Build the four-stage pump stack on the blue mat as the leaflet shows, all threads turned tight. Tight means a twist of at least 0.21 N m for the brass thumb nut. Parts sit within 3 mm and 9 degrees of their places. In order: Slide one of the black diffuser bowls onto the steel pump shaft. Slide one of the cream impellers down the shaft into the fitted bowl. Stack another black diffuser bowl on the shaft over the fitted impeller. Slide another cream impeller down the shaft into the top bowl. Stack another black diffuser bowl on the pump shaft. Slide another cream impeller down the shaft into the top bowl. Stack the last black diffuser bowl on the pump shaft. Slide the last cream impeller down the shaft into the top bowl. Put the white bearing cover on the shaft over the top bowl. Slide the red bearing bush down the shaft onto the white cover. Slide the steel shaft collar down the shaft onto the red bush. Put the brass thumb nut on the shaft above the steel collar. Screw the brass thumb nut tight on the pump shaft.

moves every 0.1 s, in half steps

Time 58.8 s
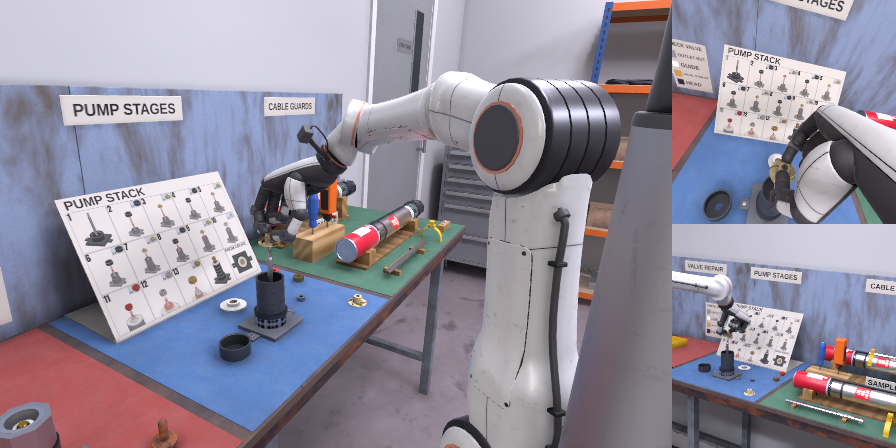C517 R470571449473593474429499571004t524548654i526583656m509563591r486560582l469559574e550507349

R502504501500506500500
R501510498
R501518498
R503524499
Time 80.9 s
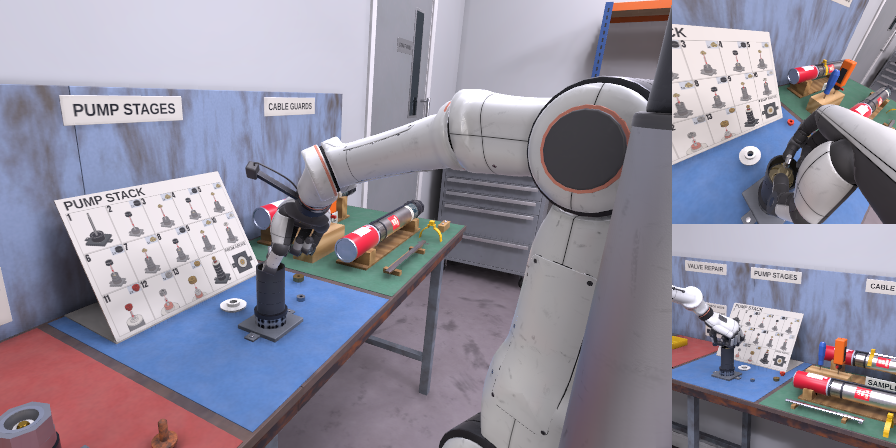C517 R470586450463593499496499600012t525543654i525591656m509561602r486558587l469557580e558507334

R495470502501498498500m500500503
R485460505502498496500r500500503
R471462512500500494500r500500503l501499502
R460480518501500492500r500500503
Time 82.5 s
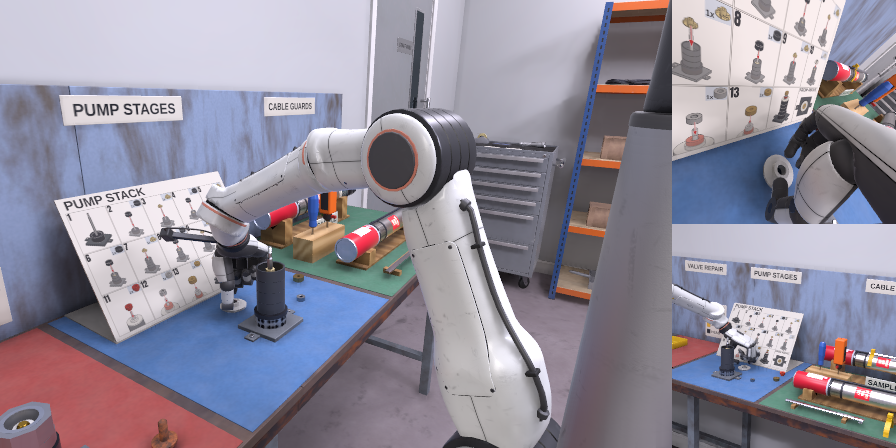C517 R446614467499600503493497600021t524537654i524596656m509561605r486557594l470556585e526515366

R503500499
hold
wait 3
R503496499
hold
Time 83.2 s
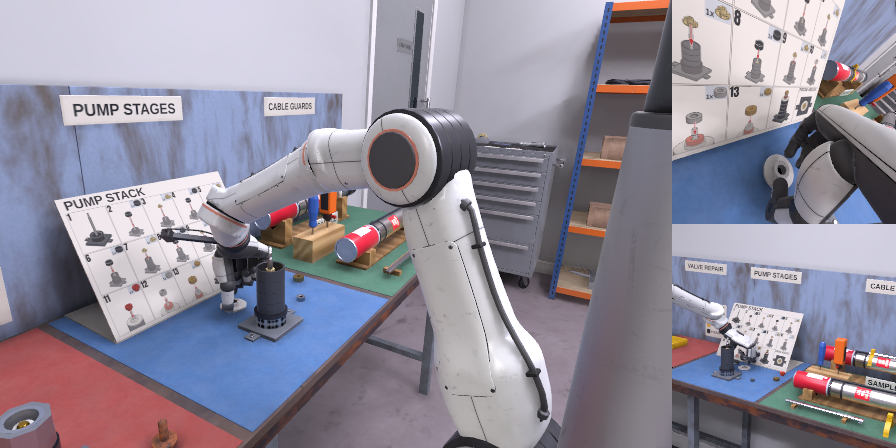C517 R447614467499600504493496600021t524537654i524596656m509561605r486557594l470556585e526515366

hold
hold
R503500503t500503500i500497500
R504504506t500502500i500498499r500500499
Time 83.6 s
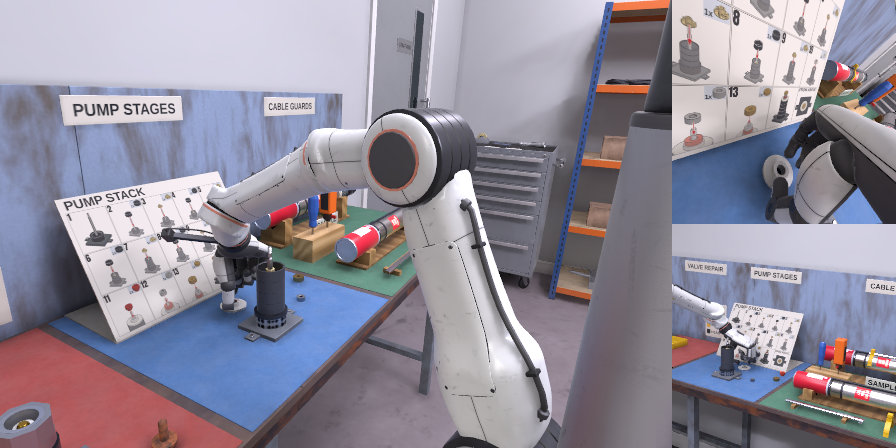C517 R447614467499600504493496600018t524538654i524595656m509561605r486557594l470556585e526515366

R505506504499500502500t501505499i501495498m500500498r500501497l500500498
R504508502t500499500i500499500m500500501r500501500l500499500
R503506499t500502500i500497500m500500499r500500499l500500499
Rt500499501i500500501m500501502r500500502l500500501
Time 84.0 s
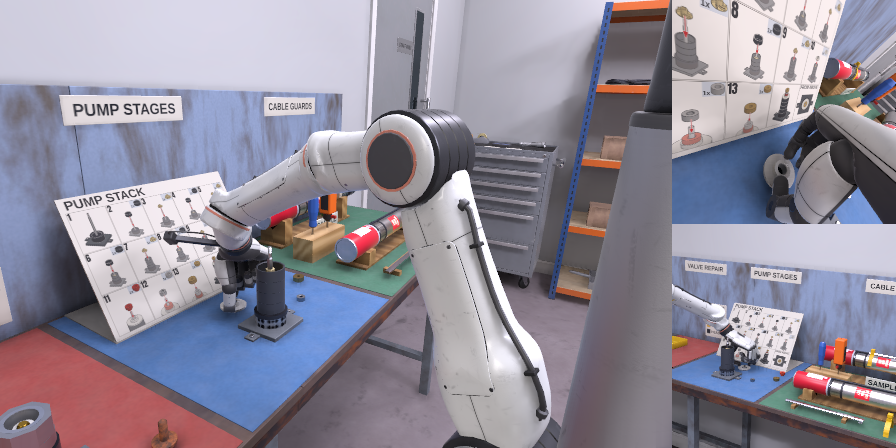C517 R447616468498600503493497600015t524540654i524592656m509561604r486557593l470555584e526515367

R502500501t500501500i500498500m500501500r499500500
R502500501t501505499i501495499m500500497r500500497l501501497
Rt500504500i500496500m500500501r500500501l501500500
Rt500509501i501492501
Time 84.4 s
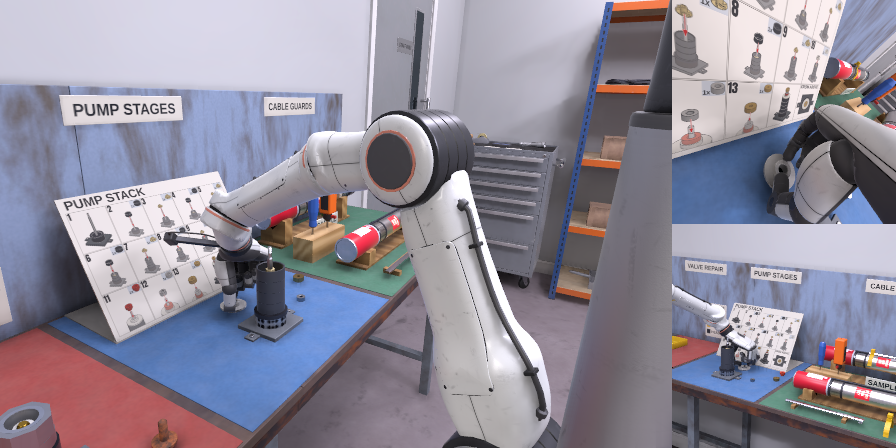C517 R447616468498600503494497600010t525544654i525589656m509561604r486557593l470556583e526515367

Rt500504501i500500501r500500502
Rt500500499i500498498m500500499r500500499
Rt501504496i501493495m500499495r500500496l500500496
Rt501507496i502490495r500500496l501500496
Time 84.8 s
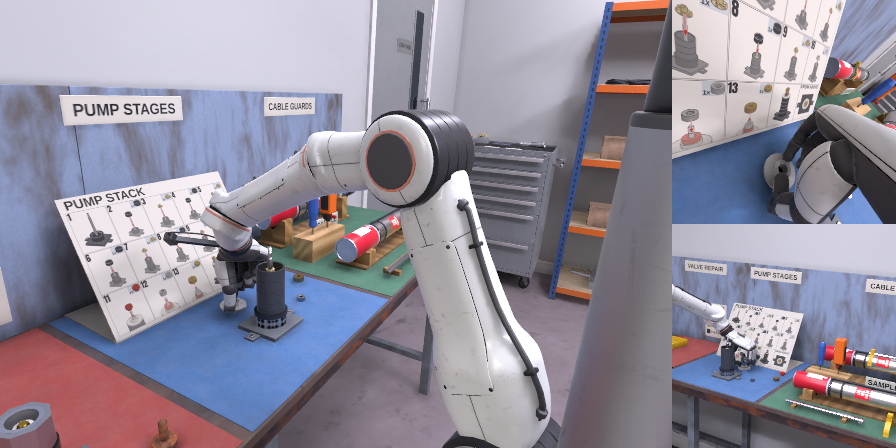C517 R447617468498600503494497600009t525544654i525588656m509561602r486557591l470556582e526515367

Rm500500495r500500496
Rt501510496i502490496m500500495r500500496l501501496
Rt501511496r500500496
Rm500500496r500501496l500501497
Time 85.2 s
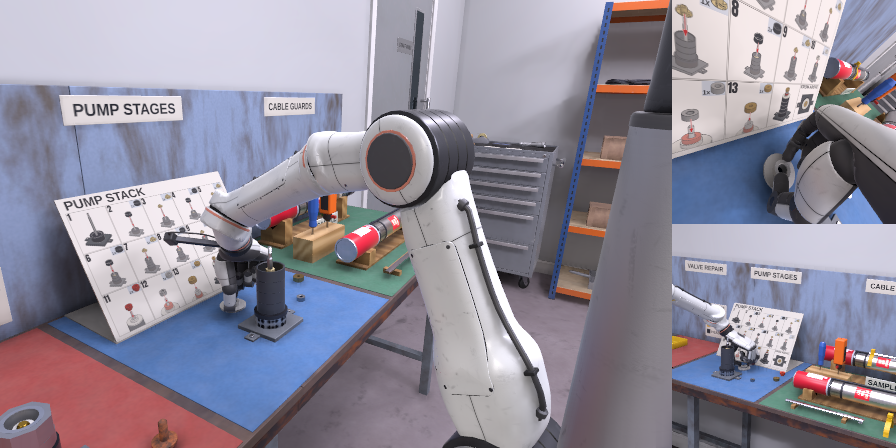C517 R447617468498600503494497600009t525544654i525588656m509561597r486557586l470557578e526515367

Rm500500496r499501496l500501497
R503492499
R503482499m500501496r499501496l500501497
R503460497
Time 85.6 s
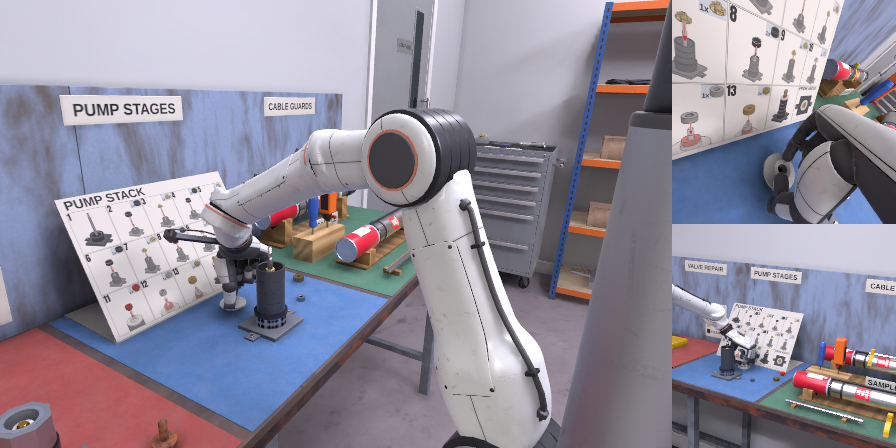C517 R447614468498600503494497600009t525544655i525588656m509562592r486558582l469558574e526515367

R504438495m500501497r500502497l500501498
R508418492500496500500m500502498l500501498
R514408488500492500500
R518398484500490500500r499502499
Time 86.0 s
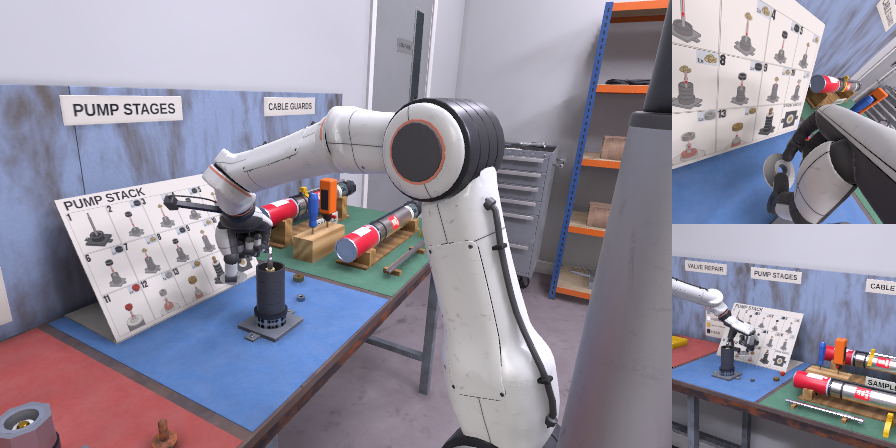C517 R448598466498600504491496599010t525544655i525588656m509564589r486559580l469559572e532512362

R522400479500490500500
R528402475500488500500
R535406469499488497500
R543420464499490497500
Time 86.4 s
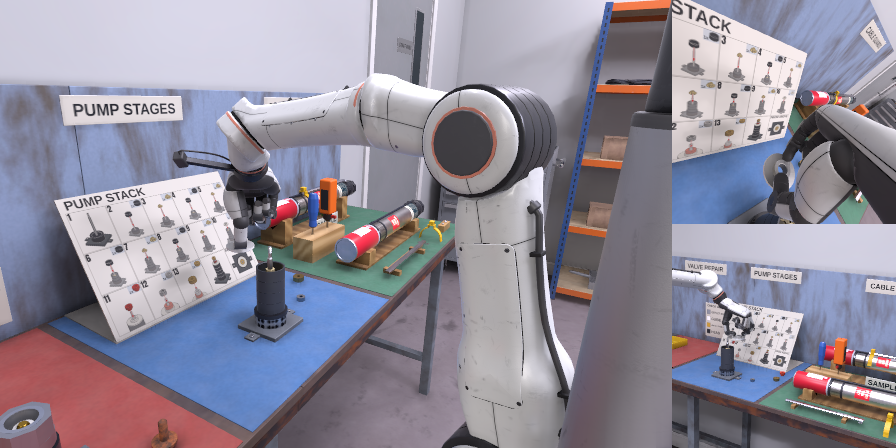C517 R455575460498600504481496598011t525544655i525588656m509564589r485561579l469559572e540509354

R550438463498492499500
R559460464498494499500
R562484465498496499500
R555500471498496499500
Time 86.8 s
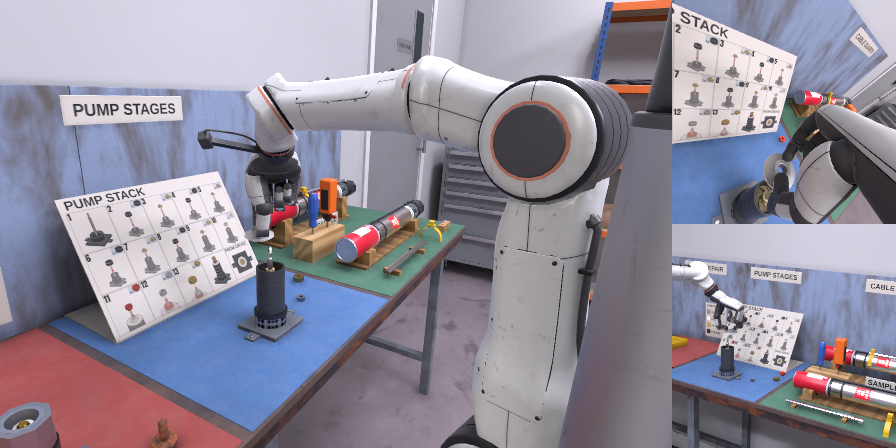C517 R467568452497600504477496597011t525544655i525588656m509564589r485561579l469559572e551507344

R542508478
R524508489
hold
hold
